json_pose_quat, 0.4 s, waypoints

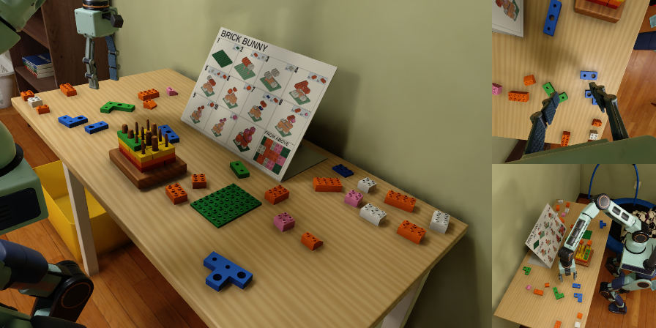R 413 359 139, -1 0 -100, -90 -43 1, 73. Base. Camera -13 -661 539, 60 60 -53, 74 -67 7
{"arm": {"position": [0.413, 0.359, 0.139], "rotation": [0.004, 0.847, -0.532, -0.005], "gripper": 0.073}, "base": [0.000, 0.000, 0.000]}

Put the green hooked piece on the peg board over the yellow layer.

{"arm": {"position": [0.439, 0.460, 0.060], "rotation": [0.001, 0.898, -0.439, -0.002]}}
